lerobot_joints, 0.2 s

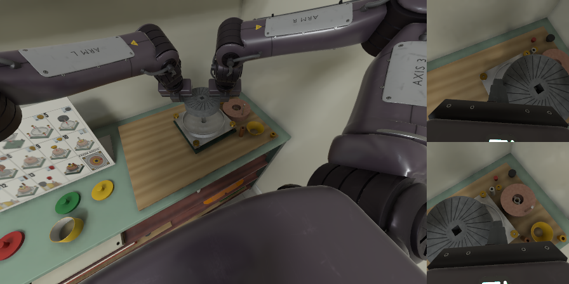R joints 132 46 -129 111 -70 -7 -6, 555 -281 1052, 45 -20 -87, -41 -91 0, 0. L joints 112 -5 -111 67 -57 6 -37, 627 -124 1053, 46 -20 -87, -41 -91 -1, 0. Torso joints 737. Base. Head -25 54. Camera 125 -34 1437, 52 -25 -82, -43 -90 0
{"right_j1.pos": 131.6, "right_j2.pos": 46.3, "right_j3.pos": -129.3, "right_j4.pos": 111.4, "right_j5.pos": -69.9, "right_j6.pos": -6.9, "right_j7.pos": -6.3, "right_grip.pos": 0, "left_j1.pos": 112.3, "left_j2.pos": -5.0, "left_j3.pos": -111.3, "left_j4.pos": 67.1, "left_j5.pos": -57.4, "left_j6.pos": 5.8, "left_j7.pos": -37.2, "left_grip.pos": 0, "t1.pos": 737.0, "forward.pos": 0.0, "left.pos": 0.0, "turn_left.pos": 0.0, "pan.pos": -25.3, "tilt.pos": 54.5}

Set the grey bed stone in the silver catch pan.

{"right_j1.pos": 125.8, "right_j2.pos": 47.6, "right_j3.pos": -127.2, "right_j4.pos": 112.0, "right_j5.pos": -67.5, "right_j6.pos": -12.1, "right_j7.pos": -6.6, "right_grip.pos": 1, "left_j1.pos": 109.2, "left_j2.pos": -4.9, "left_j3.pos": -111.9, "left_j4.pos": 68.6, "left_j5.pos": -54.1, "left_j6.pos": 3.0, "left_j7.pos": -36.6, "left_grip.pos": 0, "t1.pos": 737.4, "forward.pos": -0.1, "left.pos": -0.1, "turn_left.pos": 0.0, "pan.pos": -25.3, "tilt.pos": 54.5}
